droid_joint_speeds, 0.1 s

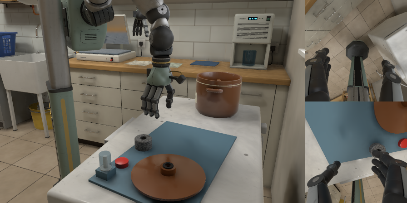R joints 19 130 -77 109 -32 22 -118, 148 -677 976, 0 1 -100, -91 -42 0, 79, tips 0 -49 145, 23 48 147, 0 48 147, -23 48 147. L joints 136 22 -107 119 -69 37 -82, 407 59 1179, 0 0 -100, 0 -100 0, 126, tips 0 76 145, 23 -74 147, 0 -74 147, -23 -74 147. Torso joints 786. Base. Camera -224 -1373 1269, 42 85 -32, 90 -44 0

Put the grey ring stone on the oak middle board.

[0.10, -0.06, -0.62, -0.22, 0.38, 0.05, -0.30, 0.37, 0.000, 0.000, 0.000, 0.000, 0.000, 0.000, 0.000, 0.000, 0.000, 0.000, 0.000, 0.000, 0.00, 0.00, 0.00, 0.00, 0.00, 0.00, 0.00, 0.00, 0.000, 0.000, 0.000, 0.000, 0.000, 0.000, 0.000, 0.000, 0.000, 0.000, 0.000, 0.000, 0.000, 0.000, 0.000, 0.00]
